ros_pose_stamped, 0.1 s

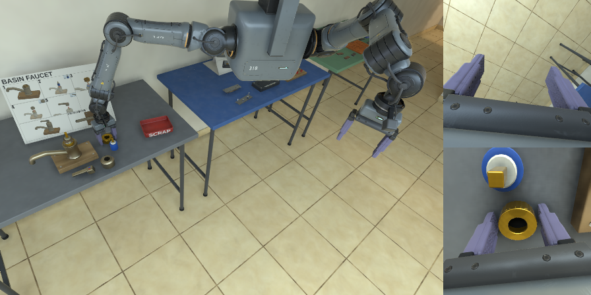R 10 -723 12, 0 0 -100, 52 -86 0, 61. L 601 81 494, 0 -9 -100, -68 -73 6, 94. Base. Camera 1046 -469 993, -67 22 -71, 20 97 11
right_pose: {position: {x: 0.0101, y: -0.7230, z: 0.0125}, orientation: {x: 0.963, y: 0.268, z: -0.001, w: 0.001}}
right_gripper: {position: 0.0614}
left_pose: {position: {x: 0.6013, y: 0.0810, z: 0.4937}, orientation: {x: 0.930, y: -0.366, z: 0.017, w: 0.039}}
left_gripper: {position: 0.0940}
base: {forward: 0.0000, left: 0.0000, turn_left: 0.000}

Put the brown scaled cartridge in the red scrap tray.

right_pose: {position: {x: 0.0101, y: -0.7230, z: 0.0155}, orientation: {x: 0.963, y: 0.268, z: -0.001, w: 0.002}}
right_gripper: {position: 0.0664}
left_pose: {position: {x: 0.6013, y: 0.0809, z: 0.4938}, orientation: {x: 0.930, y: -0.366, z: 0.017, w: 0.039}}
